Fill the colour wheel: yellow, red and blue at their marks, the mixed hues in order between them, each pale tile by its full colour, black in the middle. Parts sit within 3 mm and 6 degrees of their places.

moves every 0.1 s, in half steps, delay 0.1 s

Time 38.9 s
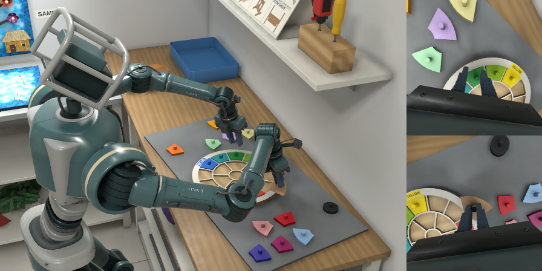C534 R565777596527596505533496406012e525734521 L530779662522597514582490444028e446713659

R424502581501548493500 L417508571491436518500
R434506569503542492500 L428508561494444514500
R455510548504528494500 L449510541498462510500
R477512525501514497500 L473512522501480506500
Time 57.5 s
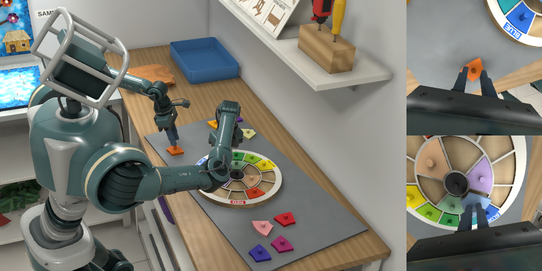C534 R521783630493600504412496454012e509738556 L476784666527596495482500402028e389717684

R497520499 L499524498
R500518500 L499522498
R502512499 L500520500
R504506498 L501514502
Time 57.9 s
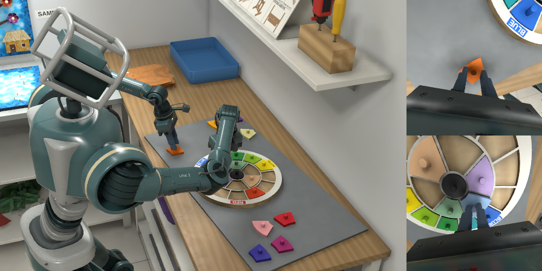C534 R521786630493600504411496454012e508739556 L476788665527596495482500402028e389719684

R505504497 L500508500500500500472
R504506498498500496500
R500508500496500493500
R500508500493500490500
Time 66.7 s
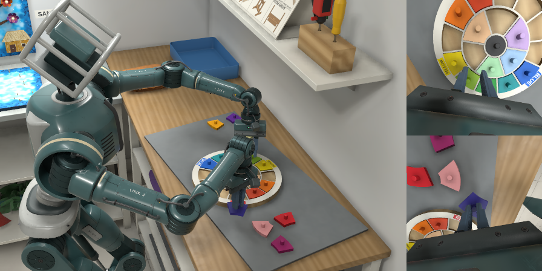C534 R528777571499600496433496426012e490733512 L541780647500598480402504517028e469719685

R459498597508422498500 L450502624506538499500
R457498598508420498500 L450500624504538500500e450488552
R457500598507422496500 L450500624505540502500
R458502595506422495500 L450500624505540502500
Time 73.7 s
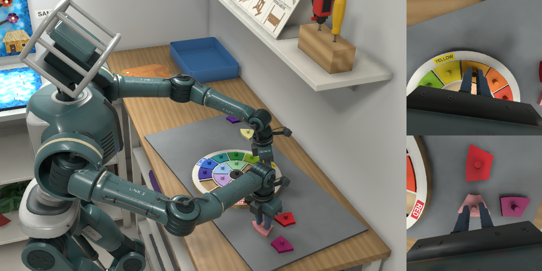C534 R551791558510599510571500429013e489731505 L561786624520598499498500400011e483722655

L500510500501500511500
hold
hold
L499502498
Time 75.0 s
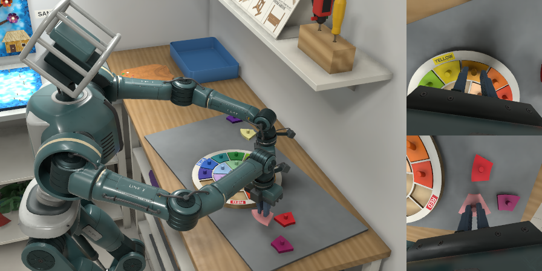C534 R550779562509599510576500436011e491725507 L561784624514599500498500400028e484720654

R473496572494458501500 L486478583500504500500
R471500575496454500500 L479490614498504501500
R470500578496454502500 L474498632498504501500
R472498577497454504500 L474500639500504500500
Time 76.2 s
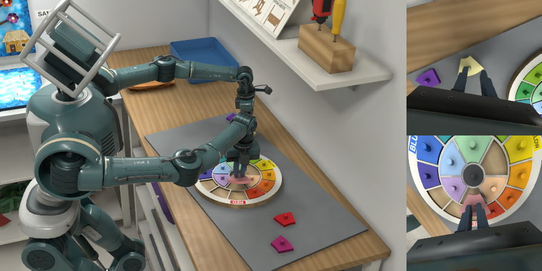C534 R534779606497600506598502520011e490722544 L547782694514599498489500401028e465719690

R499510503 L500508504
hold
L501500497
R500500500
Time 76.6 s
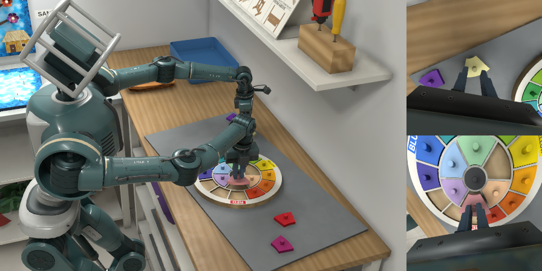C534 R534781607497600506598502521011e489723545 L547783697514599498489500401028e465720689

hold
L500500500
R500506500500502500500 L500506500
R498512501500506500500 L499512498
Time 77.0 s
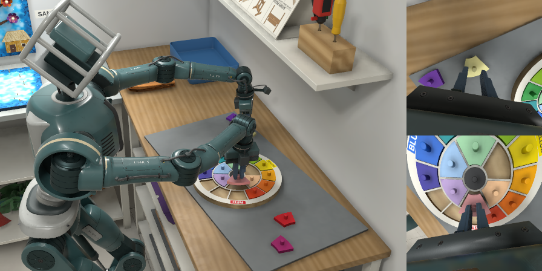C534 R534782607497600506598502521011e489723545 L547784697514599498489500401028e465720690

R498518501500506500500 L499520498
R500520500500506500500 L499524498
R500516500 L500522500
R501510502 L500518500
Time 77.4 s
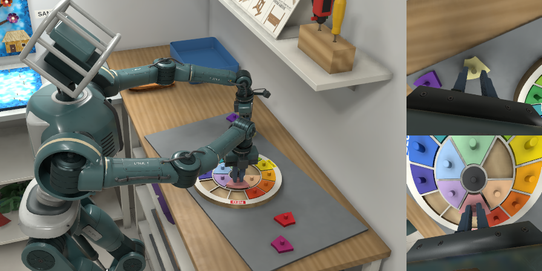C534 R534785607497600506599502517011e489725546 L546788696514599498489500401028e465722689

R500506504 L500512500
R499504507 L502508499500500500472
R500504504504500500500
R500506500511500499500 L500502500
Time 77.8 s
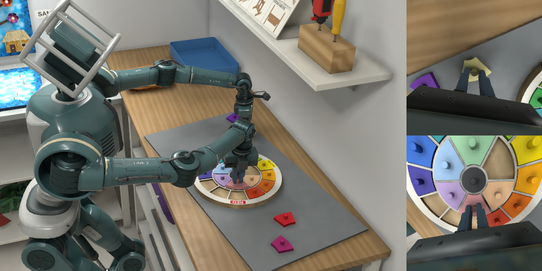C534 R533786608497600506599502517011e488725547 L547790696514599499489500401017e466723688

R500510500513500498500
R500508500511500499500
R500502500
hold
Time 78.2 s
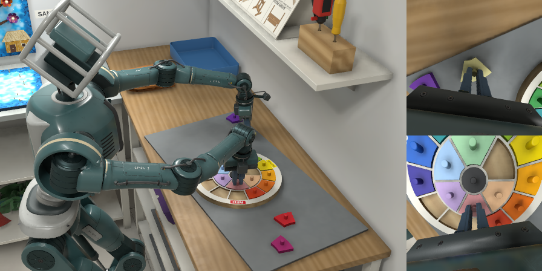C534 R533788607498599514599500517011e489728541 L547790696514599498489500401011e466723688

hold
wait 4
R500500500500500500517 L500480500
L500458500
R500496500 L501444497500502500500
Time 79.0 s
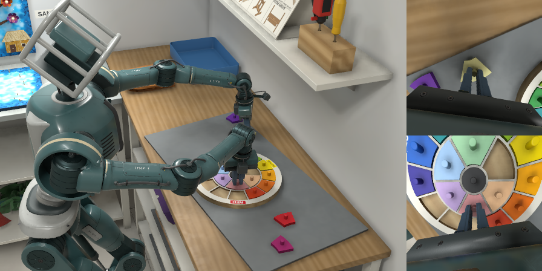C534 R533788608498599514599500517014e489728541 L546789696514599499489500401011e465722689

R502490499 L499448494502510499500
R503480496 L500462478505530502500
R504474491500498500500 L498478461508552503500
R512474471496492497500 L499488445509572504500e512488492
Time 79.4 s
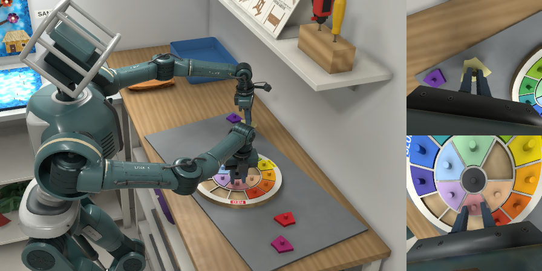C534 R534785607498599514599500517028e490726540 L546778693513599499473503404011e465717690

R520480452496488496500 L499494436510586506500e515488486
R528490436493484495500 L498498429512592505500
R534498425493480495500 L496500430510592506500
R536500421492480493500 L497500432508590507500
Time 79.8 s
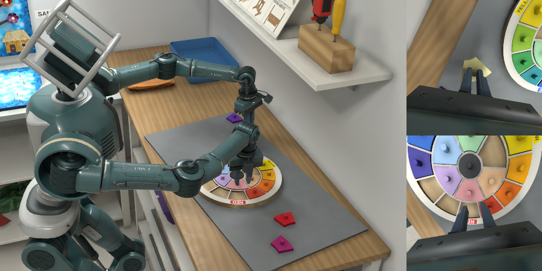C534 R539781596500600509596498527028e492724531 L546776679509600500421507439011e468716687

R536502419490480494500 L499498431508592507500
R536502419491480496500 L499498431508592507500
R536500419491480496500 L498498434505592506500
R536500421490480494500 L498498434504592507500
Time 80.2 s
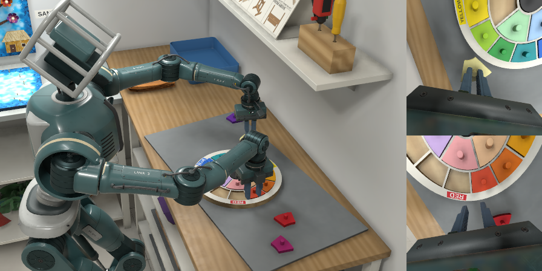C534 R546781578503600503591496541028e493722522 L546776664504600502400503504011e472715682

R536500421490480494500 L497500432502592508500
R536500419491480496500 L497500432502592508500
R537500418489480496500 L499500431502592508500
R537500418489480496500 L499500431500592509500
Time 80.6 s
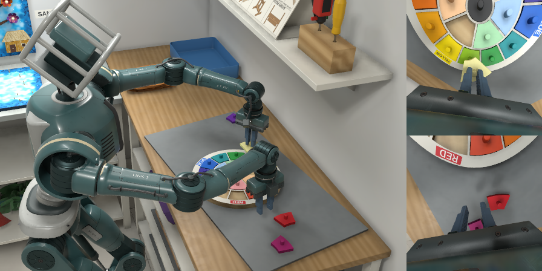C534 R554781561507600497583496555028e493721515 L545776649499600502426498567011e477715674

R536500421489480496500 L497504432500592509500
R534502425491482496500 L497506437497586508500
R528506436492484497500 L497510445497574508500
R520510456495488498500 L499514462498552505500
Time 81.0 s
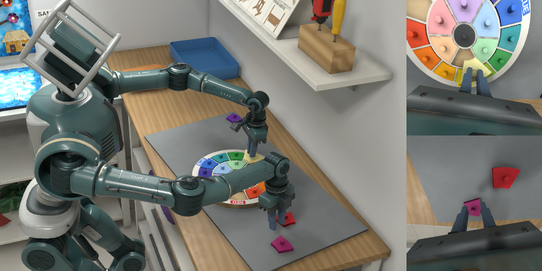C534 R561781546510599491575498566028e492720511 L545777637495600503475495597011e480716667

R512510478497494499500 L499516480499528503500
R504510491497498499500 L499514494
R502506499 L500510500500502500500
R500504500
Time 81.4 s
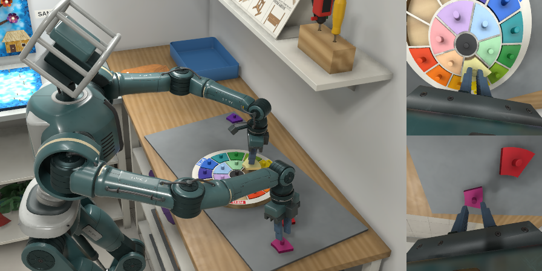C534 R563784539511599489571500570028e492721510 L545780631493600504501496600011e482717662

hold
L500500500
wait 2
R501506502 L500506500500502500500
R501512502 L500512500
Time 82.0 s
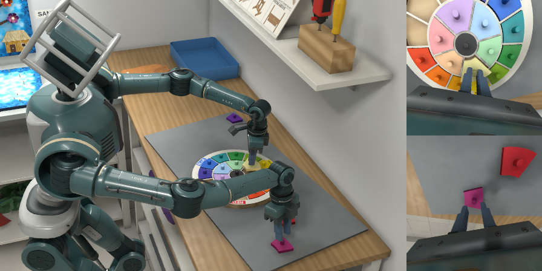C534 R563784539511599489571500570028e492721510 L545780631493600504501496600011e482717662

R501520502 L501518502
R502522499 L503518501
R500522500 L502516499
R500520500 L499512498
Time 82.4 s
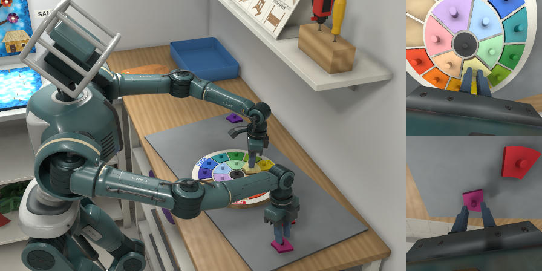C534 R564788539511599489571500570028e492723512 L545784632493600504502496600011e482719661

R500514500 L496506497
R501506502500500500472 L495502498
R501502502 L497504499497502504500
L500508500495502507500
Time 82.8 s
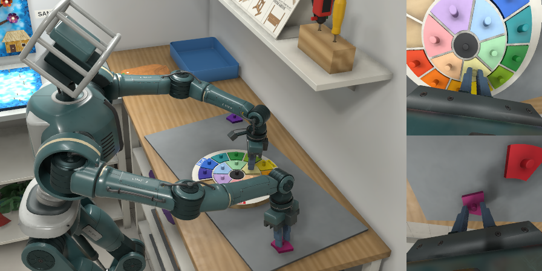C534 R564791539511599488571500570023e492724512 L544785631493600504502496600011e482720662

L500510500496500509500
L502508499496500509500
hold
hold
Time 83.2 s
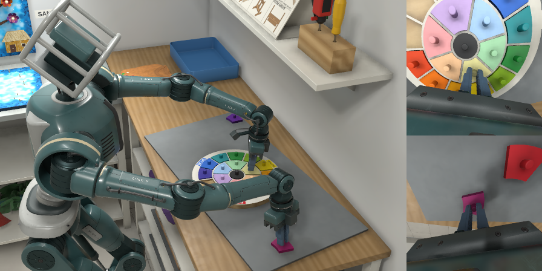C534 R564791539511599488571500570011e492724513 L545787631486599500503500600011e483721657

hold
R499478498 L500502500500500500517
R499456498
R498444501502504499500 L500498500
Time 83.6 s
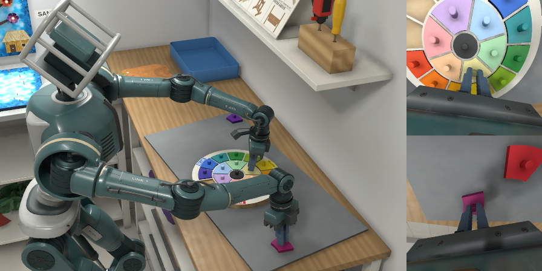C534 R564789539511599488571500570011e492723512 L545787631486599500503500600013e483721657

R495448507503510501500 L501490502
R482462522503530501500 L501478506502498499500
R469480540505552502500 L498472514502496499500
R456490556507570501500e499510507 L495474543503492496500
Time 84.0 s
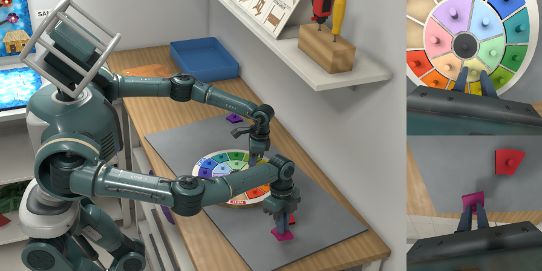C534 R561778543509599489582499558013e492718510 L545784632486599501502499600028e483719659

R449494564508584503500e500514513 L492480573504486494500
R445498568508590503500 L490488604504478491500
R446498570505592502500 L488496623504474489500
R447500567502592504500 L487500630504474489500
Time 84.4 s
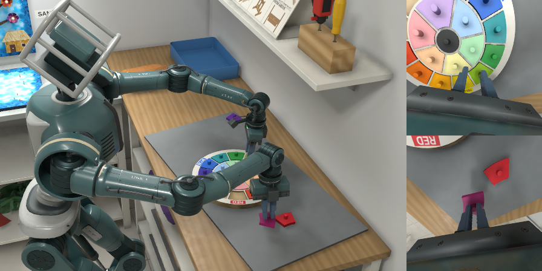C534 R550777557502600492600498499011e493721513 L543780650492600502489497599028e476717676

R446500570502592504500 L486502628505474488500
R445500568500594504500 L488502627505474488500
R445500568498594505500 L486500628504474489500
R447502569498592505500 L486498628504474489500
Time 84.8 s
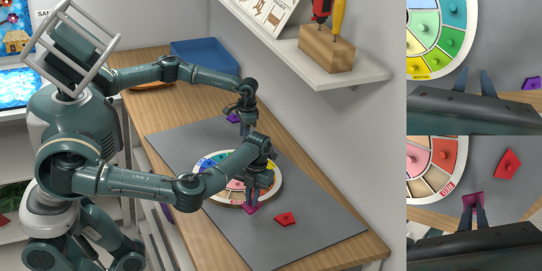C534 R539777572494600494576500436011e493723520 L540781678500600505470495595028e465717690

R447502569496592504500 L488500627504474489500
R447502567492592506500 L488500627503474487500
R447500567490590507500 L486500628503474487500
R451502563490584507500 L486504619501476488500
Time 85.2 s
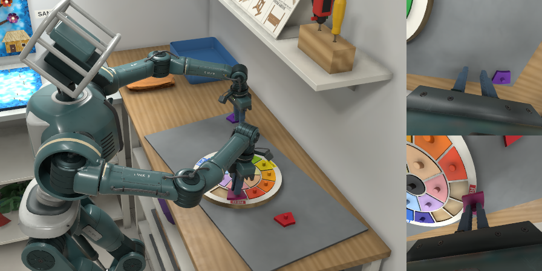C534 R527777587486599496519499402011e492726529 L537780705507599507451497587028e458717697

R458506555492574506500 L490506604502478490500
R471510537494550505500 L493508571501486493500
R485512519497528504500 L497510538503492496500
R493512508498512501500 L500510513
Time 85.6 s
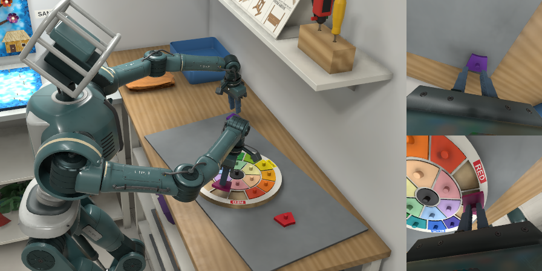C534 R519779597481598498473493404011e491728535 L534782725512599509440500580028e457718697

R499510503 L501508502500500500500
R500506500
hold
hold
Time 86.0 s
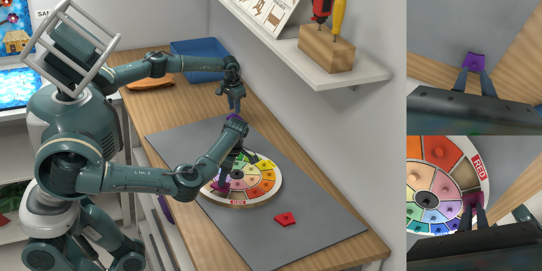C534 R519781598481598498470492405011e490729535 L534783726512599509439500579028e457719697

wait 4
L500498500
hold
hold
hold
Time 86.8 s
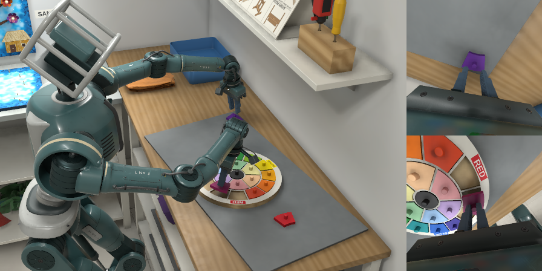C534 R519781598481598498470492405011e490729535 L534783725512599509439500579028e457719697

R500508500500502500500 L502506499
R498514501 L502514499
R498520501500502500500 L499520498
R498520501 L499524498
R498516501 L499524498
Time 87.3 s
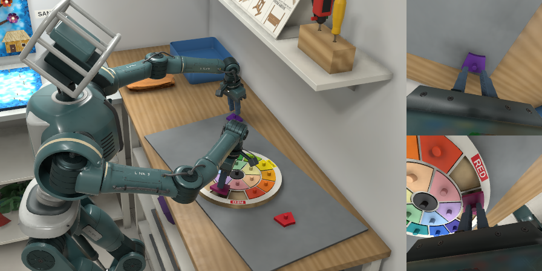C534 R519784598481598498469492405011e490731535 L534786725512599509439500579028e457720696

R500512500 L502520499
R502508504 L502512499
R503504505 L500508500500498500472
R502504504504500498500
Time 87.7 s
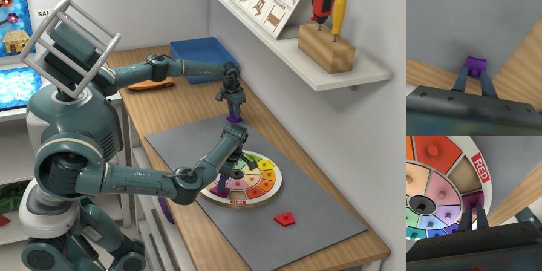C534 R519786598481598498469492405011e490731536 L535790725512599509439500579028e458722696

R500506500509500496500
R500508500511500495500
R500508500509500496500
R500504500505500497500
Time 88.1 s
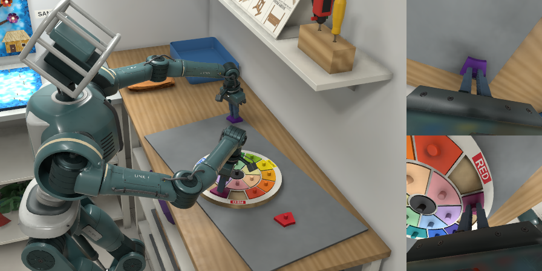C534 R519787598483599503469497405011e490733533 L534790725512599509439500579011e458722696

hold
hold
R500500500500500500517 L500478500
L500454500
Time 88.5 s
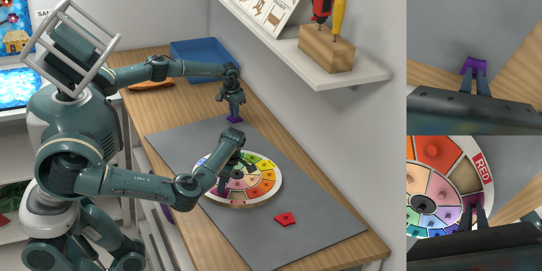C534 R519788598484599505469500405012e490734531 L534790725512599509439500579011e458721696

R500496500 L498444496500498500500
R502490499 L497448486498490501500e488470511
R504480498499500498500 L491462460496470500500e484474517
R506472495 L483478430491450500500
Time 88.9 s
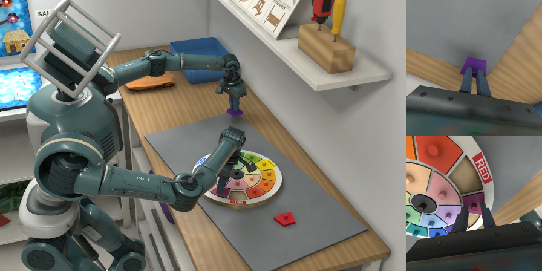C534 R519786598484599505469500405028e490733531 L534778723512599509434501575011e455715699

R519474488499502494500 L477490406487432502500
R533480481497502490500 L474496390486418503500
R547490474495502487500 L472498382487412505500
R557496467494502483500 L471500380487410506500
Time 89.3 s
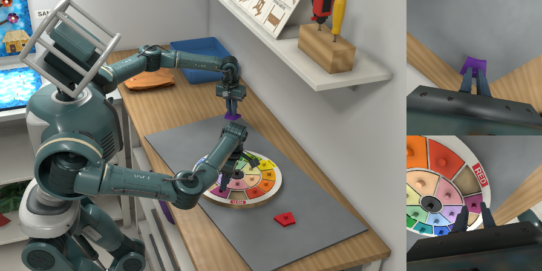C534 R524781595490599503468500405028e491729529 L529776702507600506405504531011e451714702

R562500464493502481500 L470500378488408508500
R562502464493502481500 L470500378491408509500
R562500467494502483500 L470500378494408510500e521498485
R562500467494504483500 L472500378494408510500e529498478
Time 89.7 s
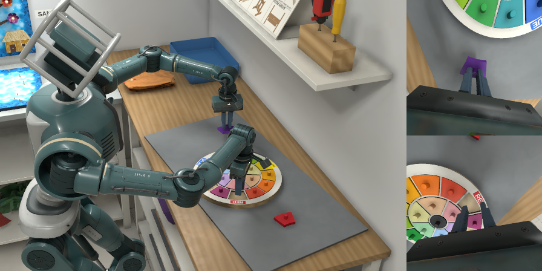C534 R537781587503600498467499406028e492726528 L523776676498600501407499464011e454715700

R561500465493504481500e501496497 L470498378496408511500e532500475
R562500464493502481500 L470500378497408513500
R563500466493502481500 L470500378500408513500
R563496466495502480500 L471500380503408514500
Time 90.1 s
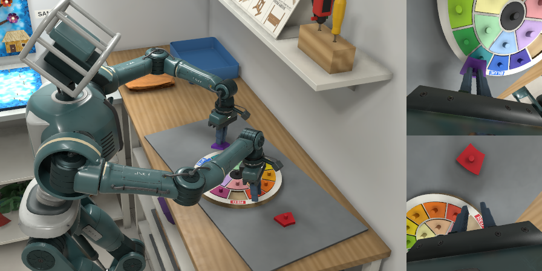C534 R551781579516598493465499406028e492725528 L516776649491600496450492414011e462715693

R562498467495502480500 L470504378504408516500
R562500464495502480500 L473504379506408517500
R558502469495502482500 L473504388506414517500
R550504470495502485500 L475506401508424516500e536502451
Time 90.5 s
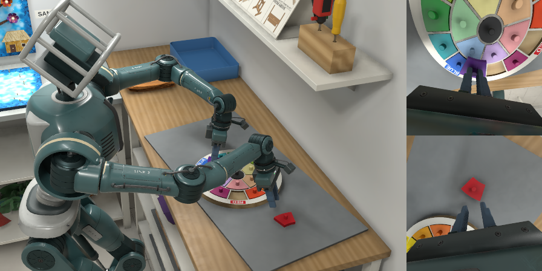C534 R564781571530595488463500407028e492723528 L510777623483598492516494401011e471718682

R535508480496502488500 L483512430505446511500
R520510490 L492514462503470505500
R508510498499500498500 L497512486500488504500
R503508501 L500510496
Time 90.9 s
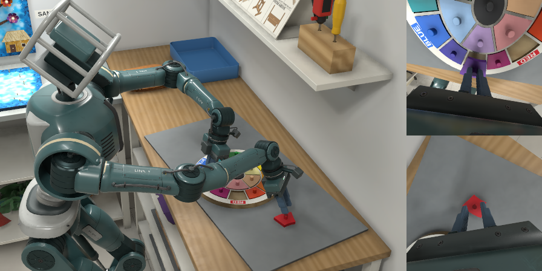C534 R571783568536592486462500407028e492724530 L507779610480597489548500412011e475719677

L500506500
hold
hold
R498506501 L501508502
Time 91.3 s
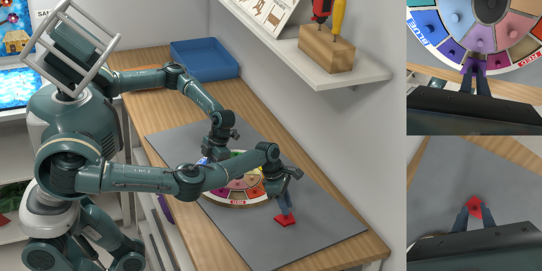C534 R571783568536592485462500407028e492724531 L507780610479597489548500412011e475719676

R498514501 L499514503
R500520500 L499520503500498500500
R500522500 L500520500
R500522500 L500518500
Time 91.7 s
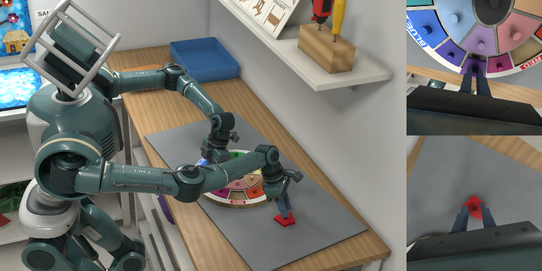C534 R571787568536592485462500407028e492726531 L507783610479597489549500413011e475720677

R500520500 L501512502
R500514500 L504506503
R499508503500500500472 L505502502
L503504501503500496500
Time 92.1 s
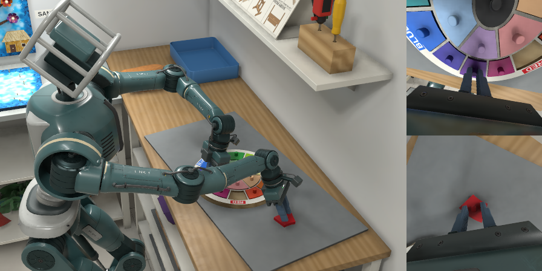C534 R571790568536592485462500407024e491728532 L507786611479597489549500413011e475722676

R500500500 L500508500504500491500
L500508500506500490500
L500506500504500491500
L499504498
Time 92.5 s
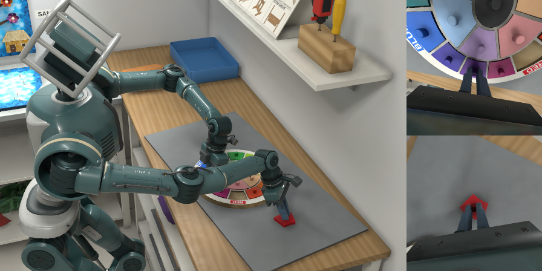C534 R570790568536592485462500407012e491728532 L507787610485599492549500413011e475721676

hold
hold
R500478500 L500502500500500500517
R500454500500498500500
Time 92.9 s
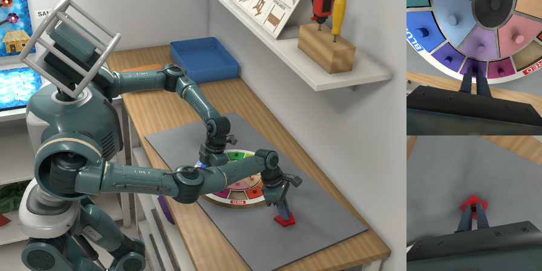C534 R571789568536592485462500407012e491727532 L507787610486599493549500413015e475721676

R498444501500496500500 L500496500
R496448502497492504500 L500490500
R487462509494476510500 L499478503
R477476516490456516500 L496472511500500500540
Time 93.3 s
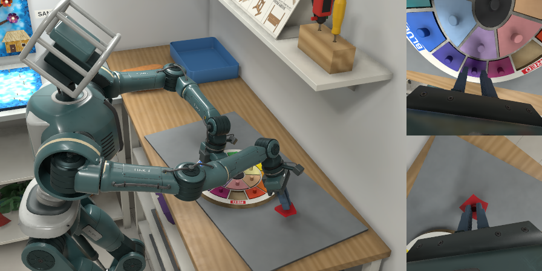C534 R569778569534593487471497404012e493722529 L507785611486599492549500413028e475720677

R468488521488438522500 L494470532502500499540
R463492523488428526500 L490476556501500497540
R460494527491422527500 L488484578501500497540
R458496528495418525500 L483490591503500496540
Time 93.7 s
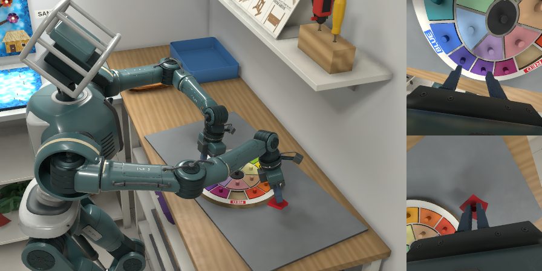C534 R563776573524597493515489402012e493720529 L506780619488599493549500413059e471718682

R458496528497418521500 L483492596503500496540
R460496527499420521500 L483494596503500496537
R460498527503420519500 L484494598503500496500
R460498527506418517500 L484494598503500496500
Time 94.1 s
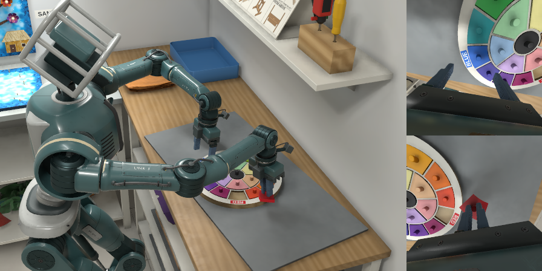C534 R553775580507600503575496434012e493719529 L501778643491599495549500413100e455716699

R459500525508416516500 L483494596504500496500e431482546
R459500525511418512500 L483494596504500496500
R460502527514418511500 L483494596503500496500
R460502527519418511500 L484494598503500496500
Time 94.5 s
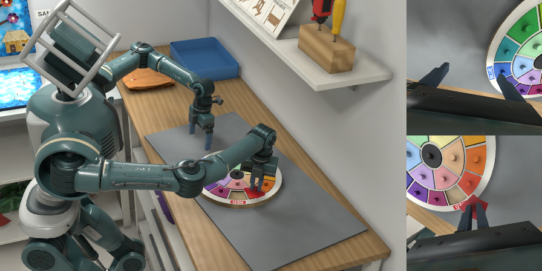C534 R544775586493599511599508491012e493721530 L498777664494600497549500413110e440713708

R460504527521418510500 L484494598503500496500
R460506527521420507500 L482494597503500496500
R463508525525426505500 L482494597504500496500
R468512521524436504500 L483494596504500496500
